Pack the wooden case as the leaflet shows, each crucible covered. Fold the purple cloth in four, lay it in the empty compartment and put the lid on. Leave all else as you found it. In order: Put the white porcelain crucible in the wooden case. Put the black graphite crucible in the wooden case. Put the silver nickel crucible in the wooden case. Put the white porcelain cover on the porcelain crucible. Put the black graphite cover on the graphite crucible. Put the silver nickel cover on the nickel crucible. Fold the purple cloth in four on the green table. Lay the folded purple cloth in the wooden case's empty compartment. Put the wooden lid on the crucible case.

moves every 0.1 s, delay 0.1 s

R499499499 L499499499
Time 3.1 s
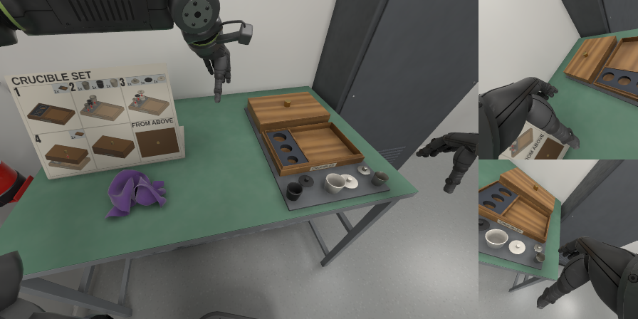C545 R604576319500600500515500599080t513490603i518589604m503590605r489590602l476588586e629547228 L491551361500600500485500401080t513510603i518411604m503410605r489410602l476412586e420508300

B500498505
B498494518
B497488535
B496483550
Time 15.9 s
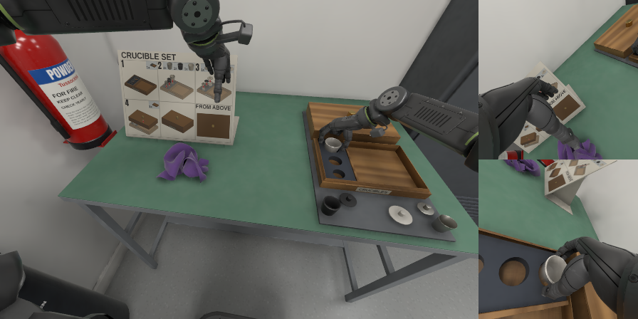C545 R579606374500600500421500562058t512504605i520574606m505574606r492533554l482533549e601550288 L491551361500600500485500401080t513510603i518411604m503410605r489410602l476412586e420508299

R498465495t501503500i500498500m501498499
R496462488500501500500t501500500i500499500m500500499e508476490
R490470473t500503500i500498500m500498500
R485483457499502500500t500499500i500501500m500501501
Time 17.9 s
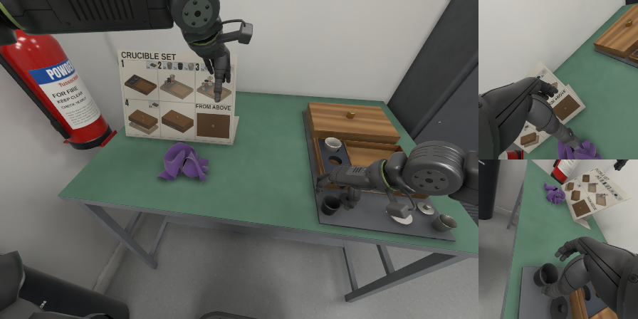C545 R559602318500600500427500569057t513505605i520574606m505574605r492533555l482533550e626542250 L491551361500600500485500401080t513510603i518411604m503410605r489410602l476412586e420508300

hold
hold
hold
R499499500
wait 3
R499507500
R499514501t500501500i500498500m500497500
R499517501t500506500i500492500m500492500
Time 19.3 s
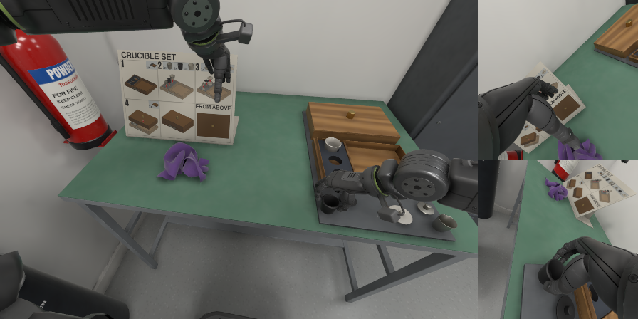C545 R559608319500600500427500569038t513512605i520564606m505563606r492533555l482533550e625543252 L491551361500600500485500401080t513510603i518411604m503410605r489410602l476412586e420508300

Rt500502499i500498499m500497499
Rt501509498i499495499m500493498r500501498l501501498
Rt501512498m500493498r500500497
hold
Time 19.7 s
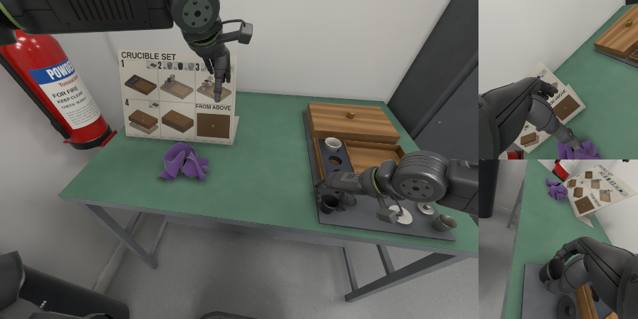C545 R559608319500600500427500569035t513513605i520560605m505561605r492534555l482533550e625544252 L491551361500600500485500401080t513510603i518411604m503410605r489410602l476412586e421508300

Rt500514498i499493499m500492498r500500498l500500498
Rr500500498
Rr500500498l500500498
hold
R500498499i500494499r500500498l500501498
R500490499
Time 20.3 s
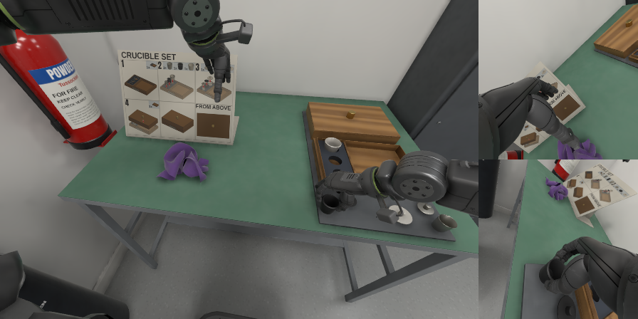C545 R559608319500600500427500569034t513513605i520560605m506560605r492534551l482534546e625544252 L491551361500600500485500401080t513510603i518411604m503410605r489410602l476412586e420508300

R499479499
R500466501r500501498l500501498
R501459504
R507466518500499500500
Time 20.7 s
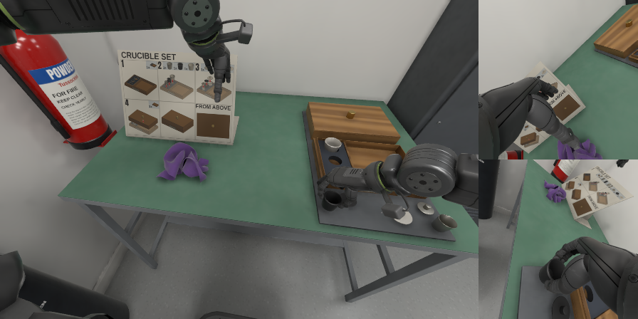C545 R559603319500600500427500569034t513513605i520559606m506560605r492534549l482535544e626542251 L491551361500600500485500401080t513510603i518411604m503410605r489410602l476412586e420508300

R513478532500498500500t501515498m499492498r499501499
R519489546500497500500t501517497i499493498m499491497
R522495552500497500500t502519496i499492498m499490497r500501500
R523499554500497500500r500501500e485499534
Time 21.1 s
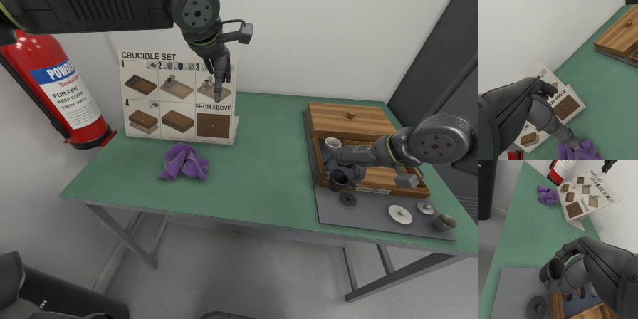C545 R563593329500600500426500567034t513514605i520559605m505560605r491535547l482535543e624540255 L491551361500600500485500401080t513510603i518411604m503410605r489410602l476412586e421508300

R523500554501497500500e483501535
R523500553501497500500t501519496m500490497e480504538
R521501550501497500500e479507536
R516505539501497499500
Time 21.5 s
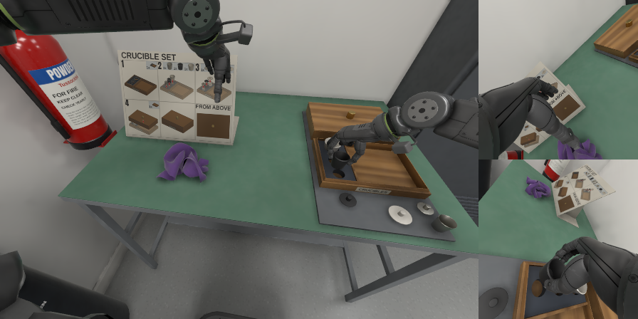C545 R570593345500600499424500565033t513514605i520559605m505560605r492536547l482535543e618540266 L491551361500600500485500401080t513510603i518411604m503410605r489410602l476412586e420508300

R511512526
R506517513
R503519505
R501514501t500516497i499493498m500491497
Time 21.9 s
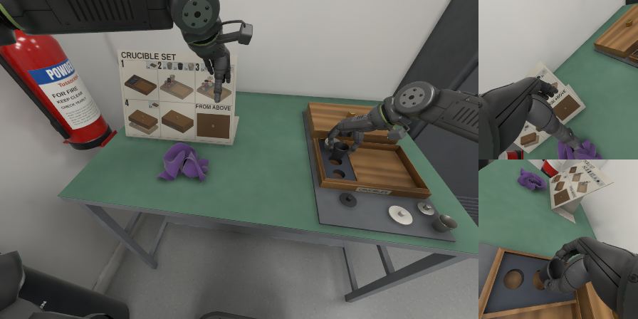C545 R576597358500600499421500562033t513514605i520559605m505560605r492536547l482535543e613543275 L491551361500600500485500401080t513510603i518411604m503410605r489410602l476412586e420508299

R500507499501500500500t500513498i499494499m500492498
R499502499
hold
hold
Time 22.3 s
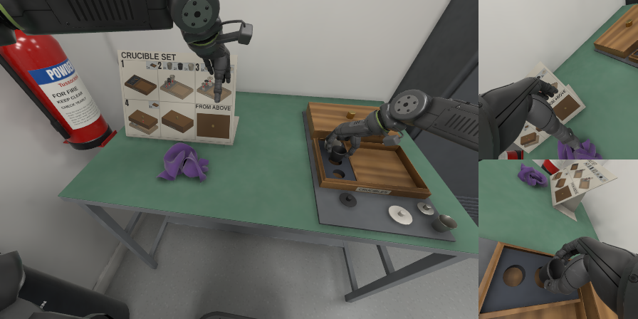C545 R576601359500600500422500562034t513514605i520560605m505560606r492536547l482535543e613545275 L490551361500600500485500401080t513510603i518411604m503410605r489410602l476412586e420508299

R498507499
R498514499
R498516499
R499514499t500510498i499495499m500494498
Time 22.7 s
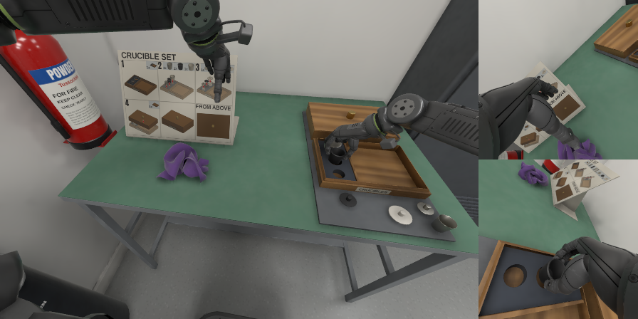C545 R576604359500600500422500562033t513513605i520559605m505560606r492536547l482535543e613547275 L491551361500600500485500401080t513510603i518411604m503410605r489410602l476412586e420508300

R499509499t500504500i500499500m500498500
Rt501500500i500501500m500501500
Rt500499500i500502500m500502500
Rt500499500i500503500m500503500
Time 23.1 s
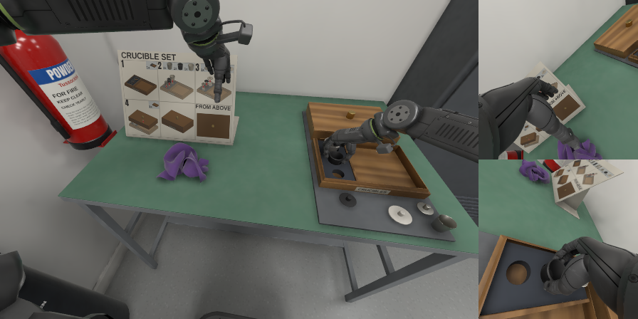C545 R576607359500600500422500562036t513511605i520560606m505561606r492536547l482535543e613548276 L491551361500600500485500401080t513510603i518411604m503410605r489410602l476412586e420508300

Rt500498500i500503500m500503500
Rt500495500i500507500m500507500r500499501l500499501
R499499499500499500500i500508500m500508500r500499504l500500502
Rt500498500r500499503l500498504
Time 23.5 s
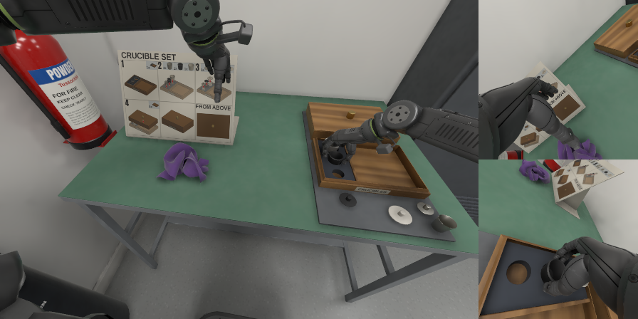C545 R576607359500600500422500562045t513508605i520566606m505566606r492535548l482535543e613548276 L491551361500600500485500401080t513510603i518411604m503410605r489410602l476412586e420508299

Rt500501500m500502500r500499506l500499502
Rr500499504l501499504
Rr500500504
Rr500500502l501499503
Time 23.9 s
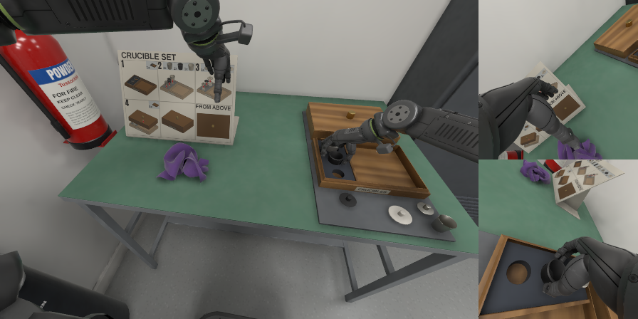C545 R576607359500600500421500561049t513508605i520570606m505570606r492534554l482533548e613549276 L491551361500600500485500401080t513510603i518411604m503410605r489410602l476412586e420508299

Rl500500501
Rl500500501
hold
R500498499
R500489499
R500477498t500499500i500501500m500501500
R502465496e501483496
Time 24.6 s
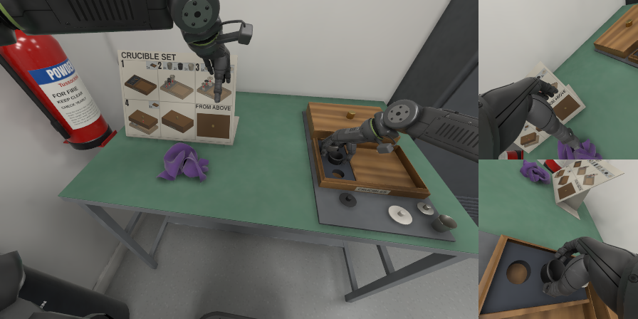C545 R576606359500600500421500561049t513508605i520570606m505570606r492534555l482533550e613548276 L491551361500600500485500401080t513510603i518411604m503410605r489410602l476412586e420508299

R506460491500501500500
R517469479
R529482467500502500500
R539493457500502500500
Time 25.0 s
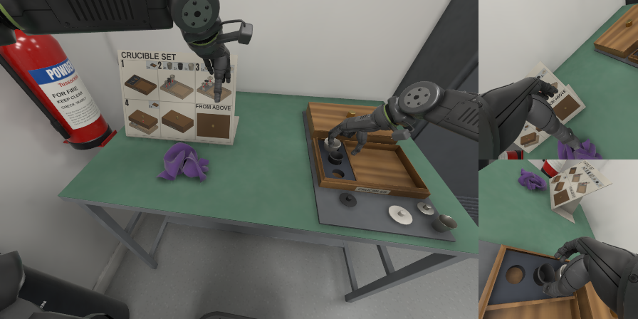C545 R578594356500600500422500562051t513508605i520571606m505571606r492534555l482533550e616543272 L491551361500600500485500401080t513510603i518411604m503410605r489410602l476412586e421508299

R543499453500502500500
R544501451499502500500e522506451
R544502451499502500500
R544502451499502500500
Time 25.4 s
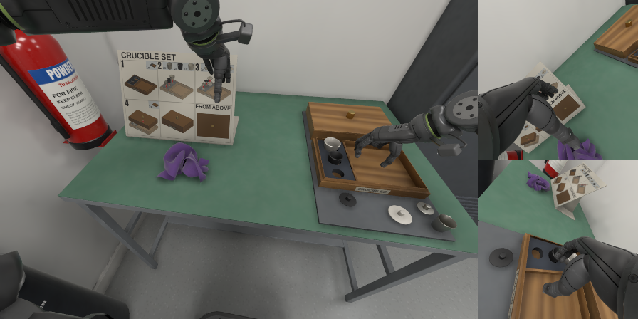C545 R592593341500600501423499564051t513507605i520571606m505571606r492534555l482533550e624544255 L490551361500600500485500401080t513510603i518411604m503410605r489410602l476412586e420508300

R544502451499502500500
R544501451499502500500
R544501451499502500500
R542502453500502500500
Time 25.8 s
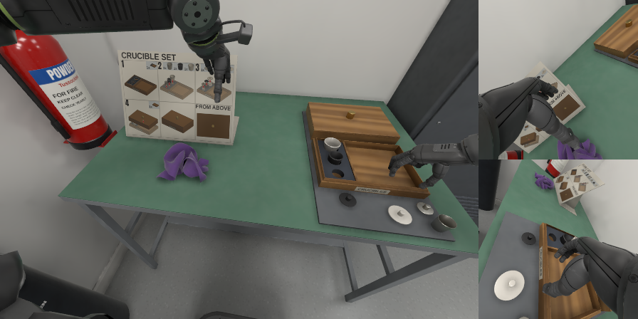C545 R607594325500600500425499566051t513507605i520571606m505571606r492534555l482533550e629549237 L490551361500600500485500401080t513510603i518411604m503410605r489410602l476412586e420508300

R539504457500502499500
R531509466
R521514476499501499500
R511519487
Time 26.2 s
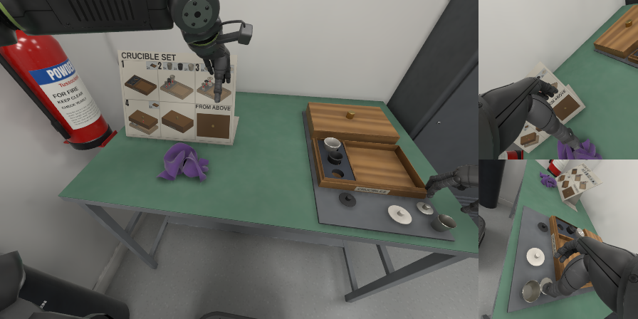C545 R620595312500600501426499568051t513507605i520571606m505571606r492534555l482533550e629553223 L490551361500600500485500401080t513510603i518411604m503410605r489410602l476412586e420508300

R504521494
R501515497
hold
hold
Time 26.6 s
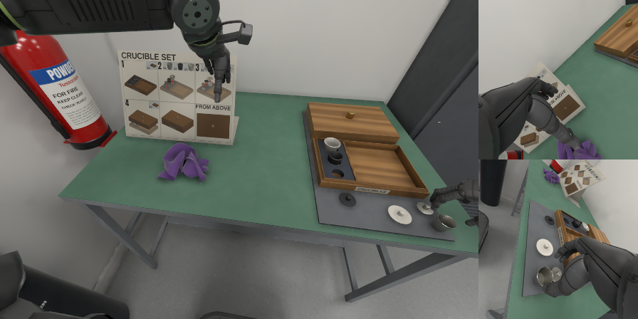C545 R624602307500600500427500568051t513507605i520571606m505571606r492534555l482533550e629555221 L490552361500600500485500401080t513510603i518411604m503410605r489410602l476412586e420508300

hold
hold
R500507498
R500515497t500503500i500498500m500497500
R500519497t500508500i500492500m500491500
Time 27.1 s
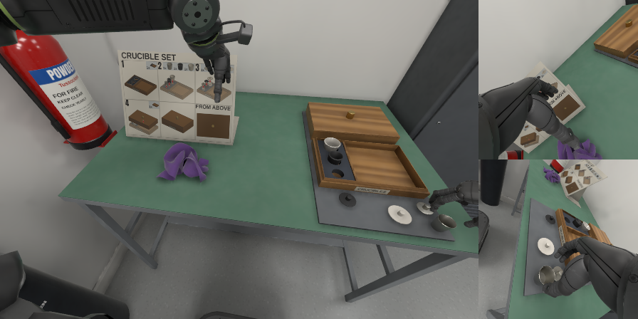C545 R624603307500600500427500568051t513507605i520571606m505571606r492534555l482533550e629555221 L490551361500600500485500401080t513510603i518411604m503410605r489410602l476412586e420508300

R500516498t500512500i500488500m500488500
R500510498t500511500i500488500m500487500
Rt500510500i500494500m500494500
R499501499t500500499m500498499
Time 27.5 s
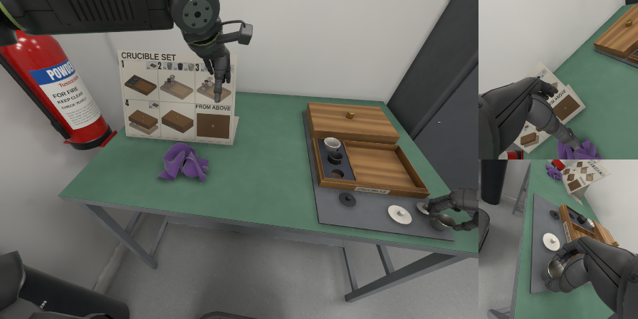C545 R625609306500600500427500568030t513517605i520560606m505560606r492534555l482533550e629555221 L490551361500600500485500401080t513510603i518411604m503410605r489410602l476412586e420508300

Rt500507498i499497499m500496498r500500499
Rt501514496i499494498m500493497r500500497l500500498
Rt501519496i499492498m500491497
Rl501500498
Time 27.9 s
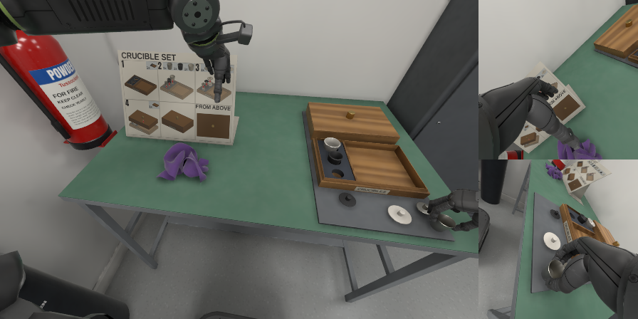C545 R625609306500600500427500568028t513517604i520558605m505558605r492534555l482533550e629555221 L490551361500600500485500401080t513510603i518411604m503410605r489410602l476412586e420508300

Rt502518496i498491498m500490497r500500498l501500498
Rr500500498
Rr500500498l500500498
hold
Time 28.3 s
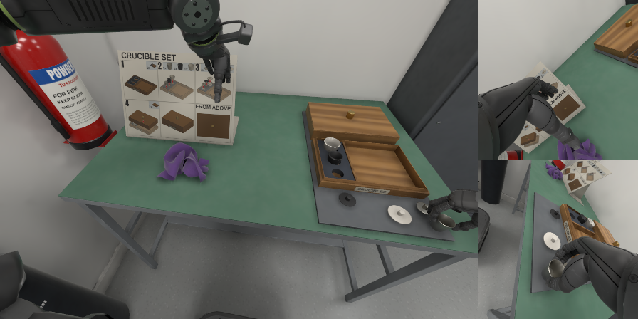C545 R625609306500600500427500568026t513519604i520557605m506558605r492534551l483533547e629555221 L490551361500600500485500401080t513510603i518411604m503410605r489410602l476412586e420508300

R499497499t501518495r500500498l500500498
R499488499
R498476500
R496463502r500501499l500501499
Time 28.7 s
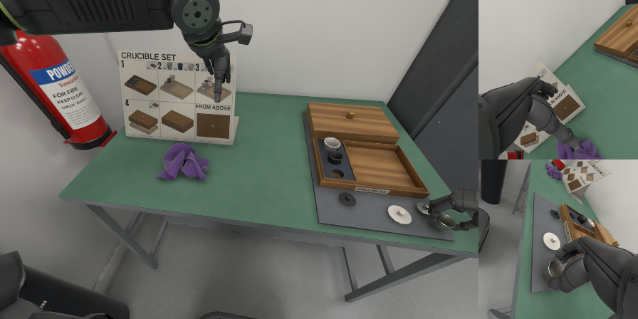C545 R625609306500600500427500568026t513519604i520557605m506558605r492534550l482533545e629555220 L490551361500600500485500401080t513510603i518411604m503410605r489410602l476412586e420508300

R491457506
R477466516500499500500
R462480528500498500500r500501499l500501499
R452492536500497500500
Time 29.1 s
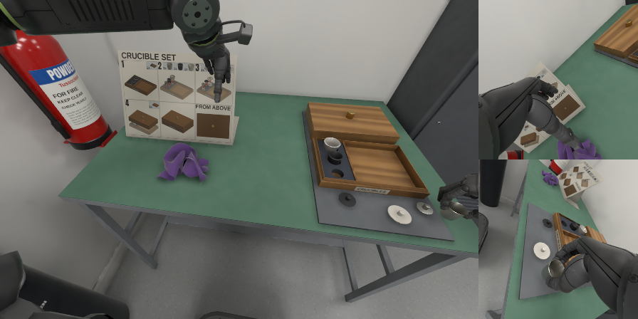C545 R622596309500600500427500568026t513519604i520558605m506558606r492534548l482534544e629554222 L490551361500600500485500401080t513510603i518411604m503410605r489410602l476412586e420508300

R447497540e499486541 Le502500501
R446499540500498501500e497485544
R446499540501498500500r499501499e494484546
R446500540501497500500e490484551
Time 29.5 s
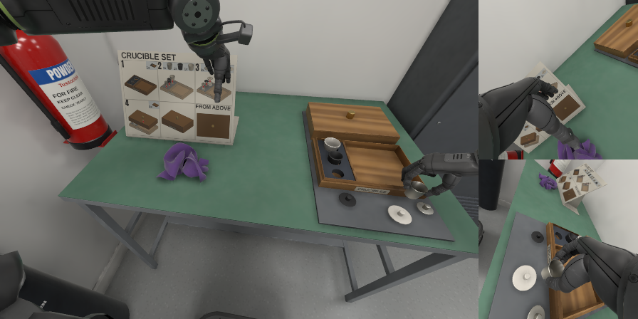C545 R605594322500600499425501566026t513519604i520558605m506558606r492535548l482535543e629550235 L490552361500600500485500401080t513510603i518411604m503410605r489410602l476412586e420508300

R445499540501497500500
R446499540501497500500
R448500538
R457505531501498501500
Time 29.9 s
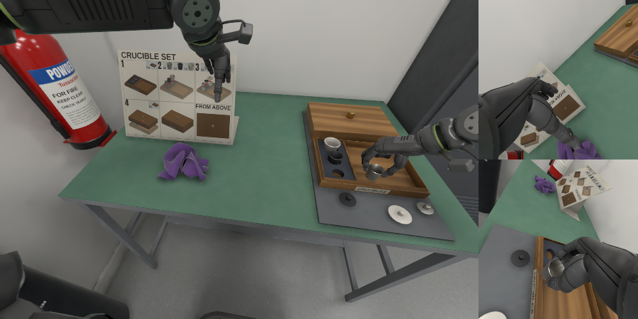C545 R587594336501600500422501563026t513519604i520558605m506558606r491536547l482535543e625544252 L491551361500600500485500401080t513510603i518411604m503410605r489410602l476412586e420508300

R468510523
R482517513
R492520505
R498516501
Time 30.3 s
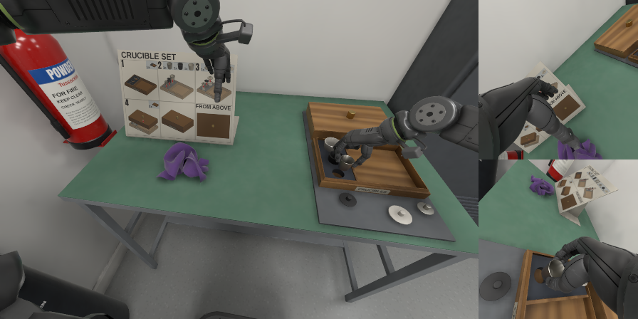C545 R575597345500600500421500562026t513519604i520558605m506558606r491536547l482535543e621544264 L491551361500600500485500401080t513510603i518411604m503410605r489410602l476412586e421507299

hold
hold
hold
hold
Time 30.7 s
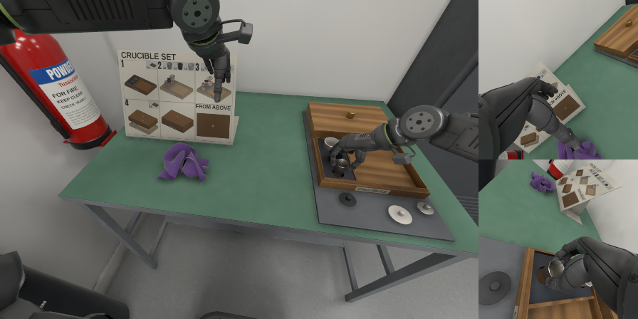C545 R574601346500600500421500562026t513519604i520558605m506558606r491536547l482535543e620545265 L491551361500600500485500401080t513510603i518411604m503410605r489410602l476412586e420507299

R499507498e498499504
R498513498
R498516498
R499514498t500513497i500493499m499493498
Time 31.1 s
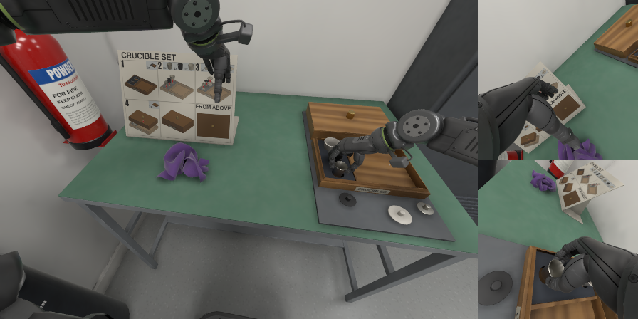C545 R574604346500600500421500562026t513519604i520558605m506558606r491536547l482535543e620545265 L491551361500600500485500401080t513510603i518411604m503410605r489410602l476412586e420508300

R499509499t500505499i500498499m500497499
Rt500499500i500501500m500501500
Rt500499500i499502500
Rt500499500i499502500m500502500
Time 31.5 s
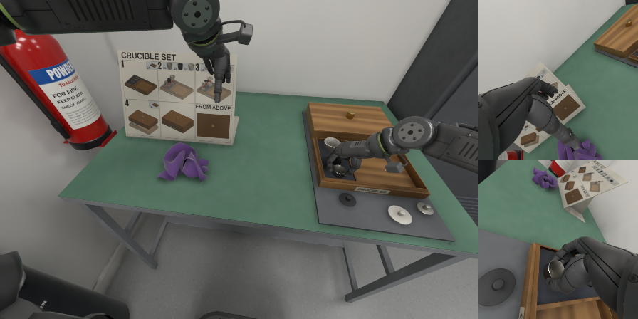C545 R574607346500600500421499562029t513517604i520558605m505559605r491536547l482535543e620547265 L491551361500600500485500401080t513510603i518411604m503410605r489410602l476412586e420508300

Rt500498500i500503500m500503500
Rt500495500i500507500m500508500r500499501l500500501
Rt500492500i500509500m500510500l500500502
Rt500492500i500508500m500509500r500499505l500499503
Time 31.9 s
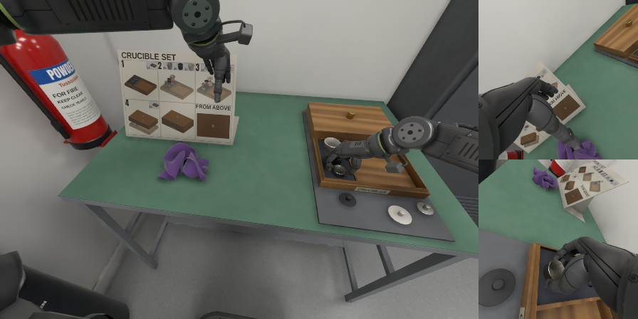C545 R574607346500600500421500562037t513514604i520563606m505564605r491535547l482535543e620547266 L491551361500600500485500401080t513510603i518411604m503410605r489410602l476412586e420508300

Ri500506500m500506500r500499504l501498505
hold
Rt500502500i500500499m500501500r500499505l501499504
Rt500508500i500497500m500498500r500500503l500500502
